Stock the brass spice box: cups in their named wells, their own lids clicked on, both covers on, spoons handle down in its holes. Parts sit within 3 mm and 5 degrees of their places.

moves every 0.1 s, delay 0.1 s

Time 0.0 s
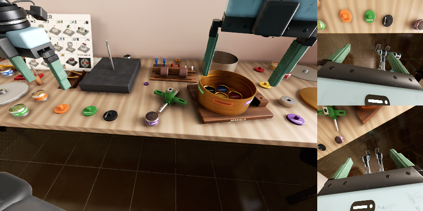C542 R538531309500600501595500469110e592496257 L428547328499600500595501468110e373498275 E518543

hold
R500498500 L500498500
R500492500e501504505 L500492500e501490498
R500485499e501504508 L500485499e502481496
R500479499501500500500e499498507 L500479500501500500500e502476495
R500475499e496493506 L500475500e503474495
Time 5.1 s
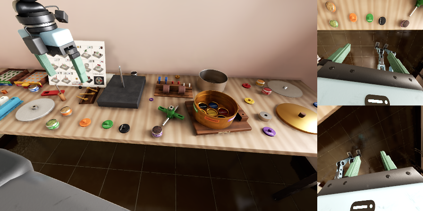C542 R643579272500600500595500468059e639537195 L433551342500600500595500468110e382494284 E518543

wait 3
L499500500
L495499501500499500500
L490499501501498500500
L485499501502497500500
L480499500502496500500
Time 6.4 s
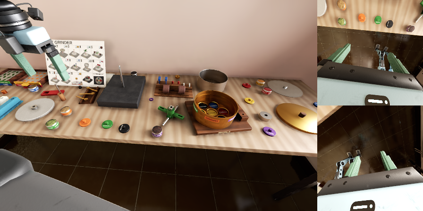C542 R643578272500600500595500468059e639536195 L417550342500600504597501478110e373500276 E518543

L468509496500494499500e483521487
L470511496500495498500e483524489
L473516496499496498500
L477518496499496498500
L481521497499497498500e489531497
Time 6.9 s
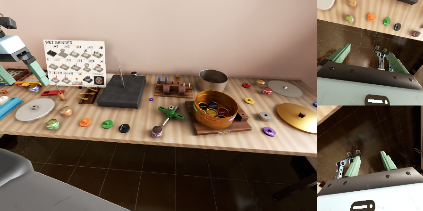C542 R643578272500600500595500468059e639536195 L400556341503600504599497488110e364513270 E518543

L486521499499499498500e491533500
L492523501498500498500e494532504
L497523502498501499500e496531506
L502522504498502499500e499531511
L507520506498504499500e502527514
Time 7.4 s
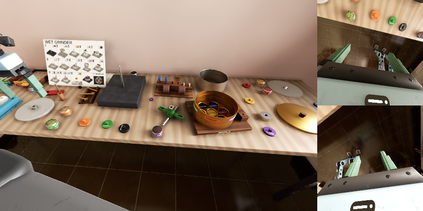C542 R643578272500600500595500468059e639536195 L393567340507600502599493490110e359529270 E518543

L510518507498505500500e504525515
L513516508499505501500e505523517
L515512509500505501500e507519518
L516509510500506502500e509515519
L516507510500506502500e510513519
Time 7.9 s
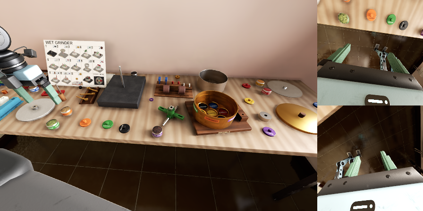C542 R643579272500600500595500468059e639537195 L400577344507600498598493481110e363544281 E518543

L516503510501505502500e509508516
L515503508501505503500e509506515
L514501507501505503500e508505513
L512500507501504503500e508503512
L510500506501503502500e506502509
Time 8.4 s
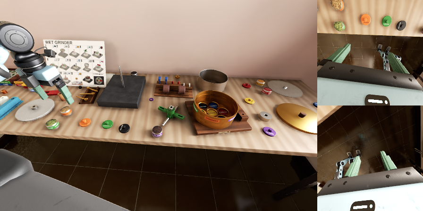C542 R643578272500600500595500468059e639536195 L407579349503600499596497472110e367547288 E518543

L507499505501502501500e504500506
L505500502500502501500
L502499501
hold
hold
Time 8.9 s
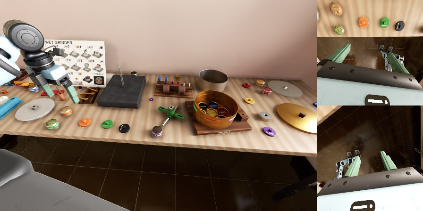C542 R643578272500600500595500468059e639536195 L411579351500600500595500468110e369548291 E518543

B500500501
B506503509
B516508526
B526513544
B532517555
B533518557
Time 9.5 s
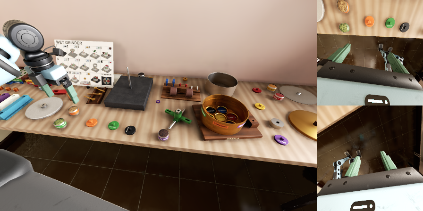C542 R643578272500600501595500468059e639537196 L411578351500600501595500468110e369548292 E518543

B529515550
B520511536
B509505516
hold
hold
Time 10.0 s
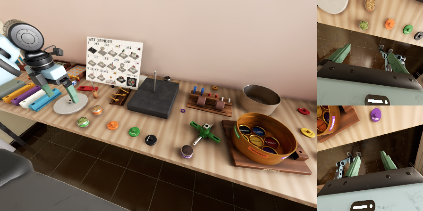C543 R643578271500600500595500468059e640536194 L411579351500600500595500468110e369548290 E518543

hold
hold
hold
hold
hold
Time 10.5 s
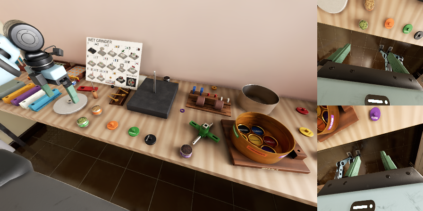C542 R643578272500600500595500468059e639536195 L411579351500600500595500468110e369548291 E518543

E499500
E484501
E460503
E437504
E431504
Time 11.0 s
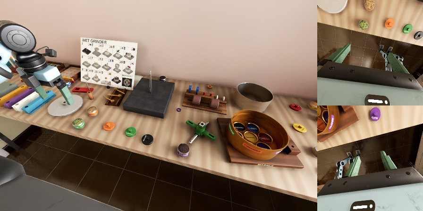C543 R639578285500600500597500477059e642536208 L400579342500600500597500477110e364548279 E513543

E448503
hold
hold
hold
hold
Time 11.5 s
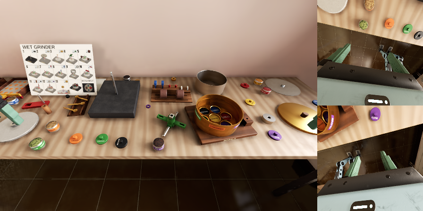C544 R624578314500600500600500499059e644536240 L379578318500600500600500499110e357548249 E500544

hold
hold
R491502503 L492505497
R481504506500500500503 L482510494500500500460
R468507510 L469517489500500500460
R457510513501500500500 L460522486500500500460
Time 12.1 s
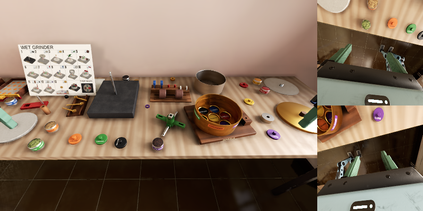C544 R616580317500600500600500499062e642535245 L371582315500600500600500499089e355546243 E500544

R452511515502500500500 L455525484499500500473
R451511516502500500500 L455525484
R451511516502500500500e487494529 L455525484
R451511516503500501500e483494532 L455525484
R451511516503500501500e482496531 L456525484
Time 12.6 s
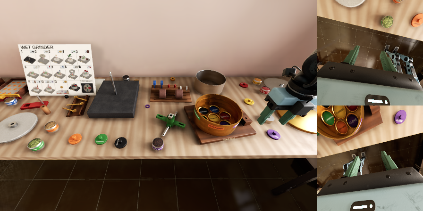C544 R592585325501600503600499499062e637534258 L349595308500600499600500498062e353542232 E500544

R451512515502500500500 L459523485500499500500
R451511516502500500500 L468517489
R450512516502500500500 L480511493
R451511516503500500500 L491504497
R451511516503499501500e468499531 L498501499
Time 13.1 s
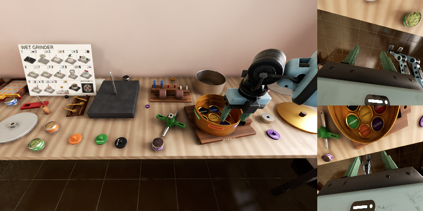C544 R562592334501600508600499499062e621534280 L332604302500600499600500499062e353540229 E500544

R451511516503499501500
R452511516
R451511516502500500500
R451511516503500500500
R453510515
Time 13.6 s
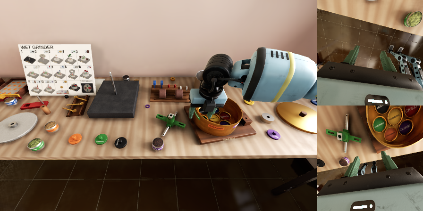C544 R538598342500599512600500499062e605534293 L332604302500600499600500499062e353540229 E500544

R457510514
R468509510501500501500
R481507506
R492503503501500500500
hold
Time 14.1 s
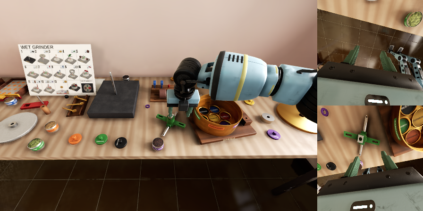C544 R521602348500599513600500499062e587538301 L332604302500600499600500499062e353540229 E500544

hold
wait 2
B502501500
B507504500
B515507500
B524511500
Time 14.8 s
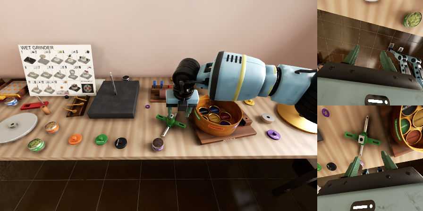C543 R521602348500599514600500499062e586538303 L332603302500600499600500499062e352540231 E500544

B532516499
B540520499
B546522500
B551524500
B555527499
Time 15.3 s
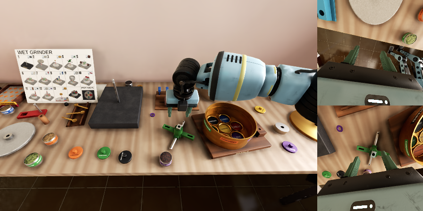C543 R521602348500599514600500499062e586538305 L332604302500600499600500499062e352540232 E500544

B558528499
B561530500
B562530500
B562530499
B561530499
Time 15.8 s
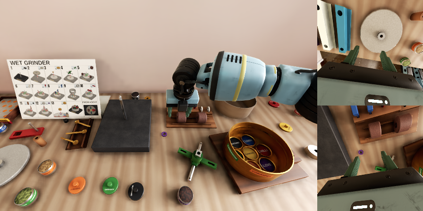C544 R521602348500599514600500499062e587538301 L332604302500600499600500499062e353540229 E500544

B559529499
B556527500
B552525500
B547523500
B541520499
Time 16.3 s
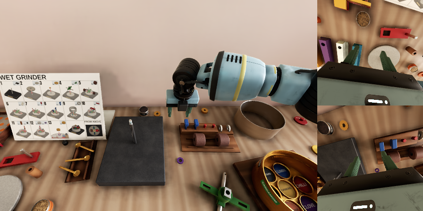C544 R521602348500599513600500499062e586538303 L332604302500600499600500499062e352540231 E500544

B533516499
B526512500
B518509500
B510505500
hold
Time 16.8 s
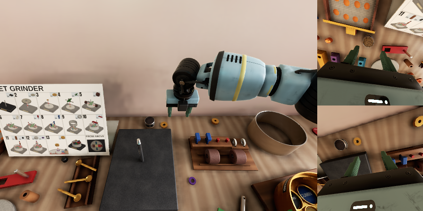C544 R521602348500599513600500499062e587538301 L332604301500600498600500499062e353540229 E500544

hold
hold
hold
hold
hold
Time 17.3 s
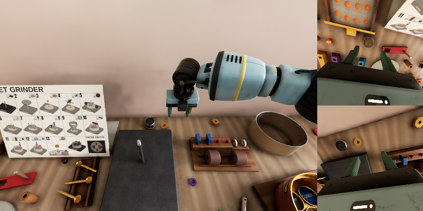C544 R521602348500599514600500499062e587538301 L332604302500600499600500499062e353540229 E500544

hold
hold
R492500503 L499508499
R481500508 L498517497
R467501512 L497527496
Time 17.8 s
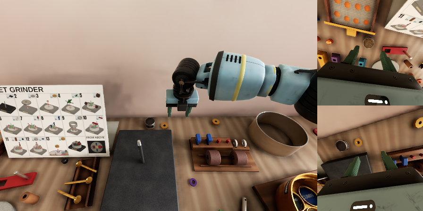C543 R520602349500599514600500499062e586538302 L332605302500600499600500499062e353540229 E500544

R458503516 L497531496
R454507518 L499527497
R454512519 L500518499
R460522516 L500508499
R469530512501499500500 L500502500
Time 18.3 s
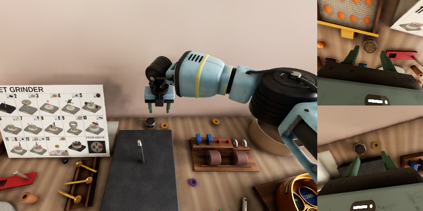C544 R498605357500599513600500499062e561542305 L331618300500600499600500499062e353542230 E500544

R483529507
R493521504
R499511502 L500499500
hold
hold
